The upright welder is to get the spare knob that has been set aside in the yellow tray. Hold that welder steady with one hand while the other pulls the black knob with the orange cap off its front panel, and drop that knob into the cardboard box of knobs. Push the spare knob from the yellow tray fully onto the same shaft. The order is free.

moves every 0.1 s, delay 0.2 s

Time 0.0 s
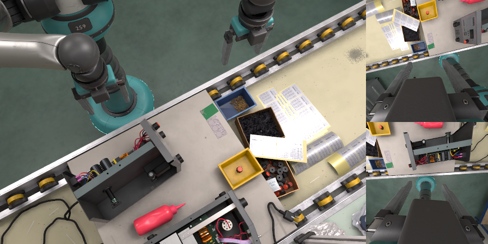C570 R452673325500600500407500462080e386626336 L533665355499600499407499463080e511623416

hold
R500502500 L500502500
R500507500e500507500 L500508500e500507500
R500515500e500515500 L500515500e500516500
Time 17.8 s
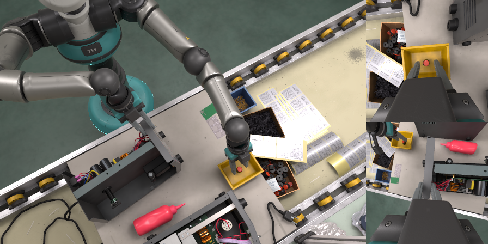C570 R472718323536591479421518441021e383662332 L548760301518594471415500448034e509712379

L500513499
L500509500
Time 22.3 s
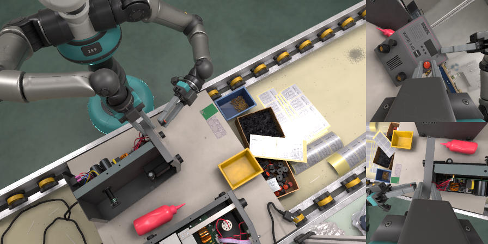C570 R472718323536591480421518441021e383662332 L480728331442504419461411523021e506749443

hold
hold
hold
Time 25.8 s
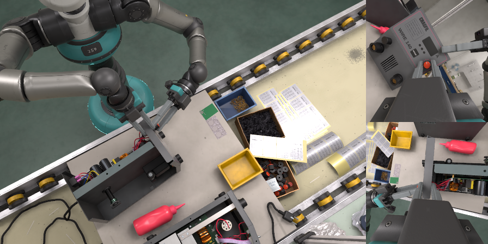C570 R472718323535591479420517442021e383662333 L475729328442505419461411523021e506750440

L491503495
hold
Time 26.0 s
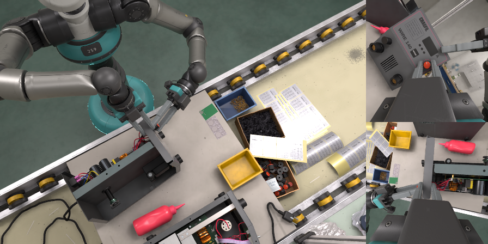C570 R472718323534592478420516442021e384661333 L475729328442505419461411523022e506750440

hold
R510500506 L492502496
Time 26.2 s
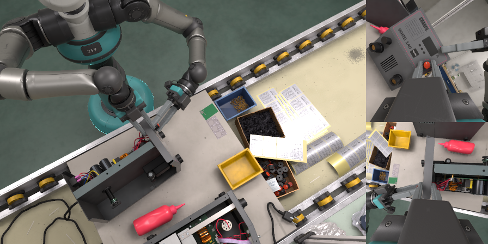C570 R472718323533592477420515442021e385661333 L475729328442504419461411523021e506750440

R507500504 L494502497
R504500502 L496501499
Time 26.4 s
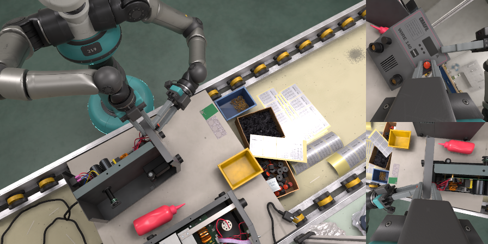C570 R472718323533592477420515442021e385661333 L475729328442504419461411523021e506750440

R501500500 L498501500
L499501501
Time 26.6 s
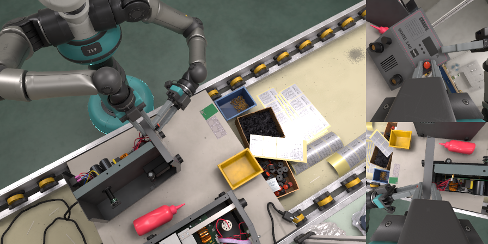C570 R472718323534591478420516442021e384661333 L475729328442504419461411523021e506750440

R500500500 L500500501
hold
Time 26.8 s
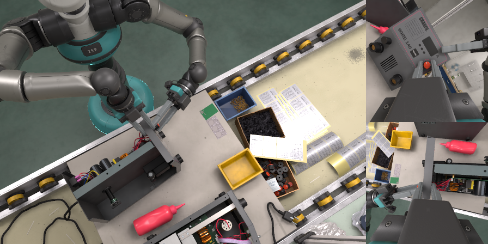C570 R472718323536591479421518442021e383662333 L475729328442504419461411523021e506750440

hold
hold
hold
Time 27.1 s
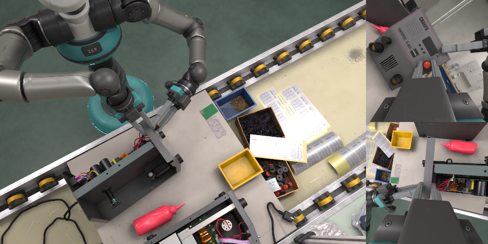C570 R472718323536591479421518441021e383662332 L475729328441504419461411523021e506750440

hold
L501500502
L502500503
hold
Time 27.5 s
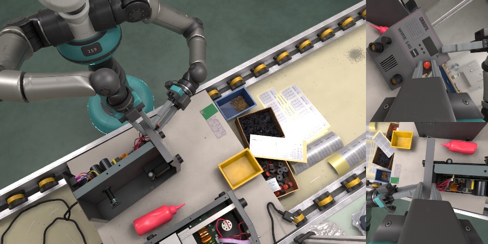C570 R472718323536591479421518441021e383662332 L475729328441504419461411523021e506750440

R499500499
hold
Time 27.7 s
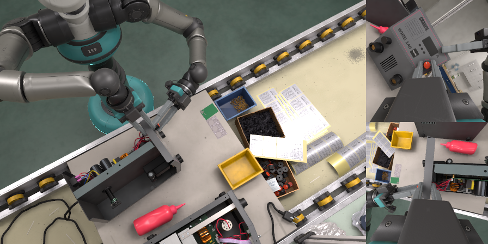C570 R473718323536591479421518441021e383662332 L475729328441504419461411523021e506750440

hold
R500500500500500500500 L500500500500500500500
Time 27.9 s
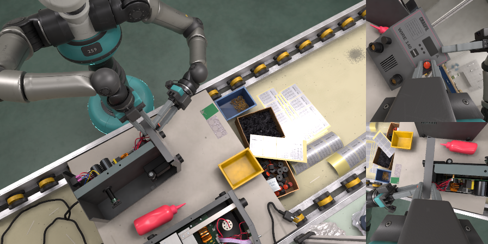C570 R473718323536591479421518441021e383662332 L475729328441505419461411523021e506750440

hold
hold
hold
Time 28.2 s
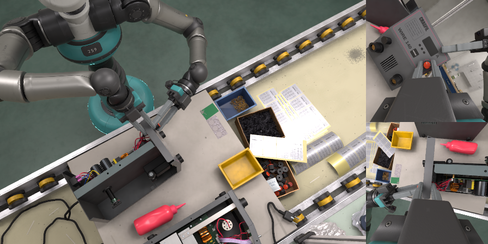C570 R473718323536591479421518441021e383662332 L475729328442505419461411523021e506750440

R500500500500500500510 L500500500500500500510
L500500500500500500508
hold
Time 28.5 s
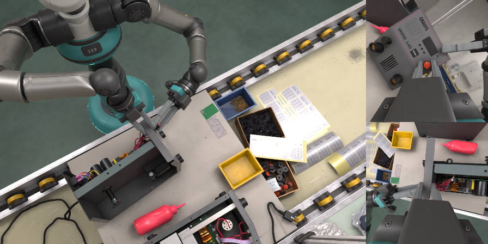C570 R473718323536591480421519441021e383662332 L475729328442505419461411523021e506750440

hold
R499499500499500501513 L501499501500500500511
